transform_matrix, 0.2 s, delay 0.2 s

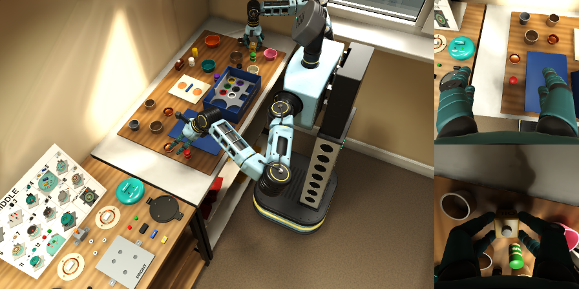R 464 -378 46, 0 0 -100, -98 -21 0, 34, tips 19 -25 130, 19 25 131, -19 25 131, -19 -25 130. L 403 417 211, 61 5 -79, 9 -100 0, 112, tips 19 66 131, 19 -66 131, -19 -66 131, -19 66 131. Base. Camera -178 1031 1316, 32 -47 -82, -88 -47 -7
right matrix: 0.206 -0.979 -0.003 0.464 -0.979 -0.206 0.004 -0.378 -0.005 0.002 -1.000 0.046; gripper: 0.034; thumb: 0.019 -0.025 0.130; index: 0.019 0.025 0.131; middle: -0.019 0.025 0.131; ring: -0.019 -0.025 0.130
left matrix: 0.787 0.089 0.611 0.403 0.071 -0.996 0.053 0.417 0.613 0.002 -0.790 0.211; gripper: 0.112; thumb: 0.019 0.066 0.131; index: 0.019 -0.066 0.131; middle: -0.019 -0.066 0.131; ring: -0.019 0.066 0.131
base: 0.000 0.000 0.000

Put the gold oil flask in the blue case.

right matrix: 0.232 -0.973 -0.004 0.465 -0.973 -0.232 0.004 -0.379 -0.005 0.003 -1.000 0.062; gripper: 0.019; thumb: 0.019 -0.013 0.127; index: 0.019 0.006 0.125; middle: -0.019 0.005 0.125; ring: -0.019 -0.006 0.125
left matrix: 0.786 0.089 0.611 0.403 0.072 -0.996 0.052 0.417 0.613 0.003 -0.790 0.211
